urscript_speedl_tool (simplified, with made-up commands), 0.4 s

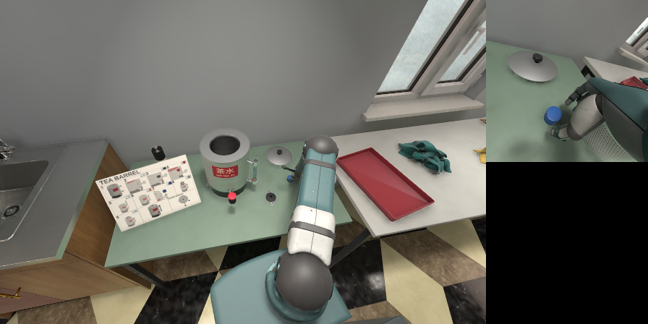R 299 920 709, -19 97 14, 58 0 82, 34, tips 15 13 124, 15 80 125, 7 44 74. Base. Camera 990, 0 75 66, 100 0 0

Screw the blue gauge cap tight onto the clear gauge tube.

speedl(in_tool([0.009, 0.029, 0.072, 0.00, 0.00, -0.02]), a=5)
rq_move(166)
set_thumb([0.000, 0.000, 0.000])
set_index([0.000, 0.000, 0.000])
set_middle([0.000, 0.000, 0.000])
set_base([0.000, 0.000, 0.000])
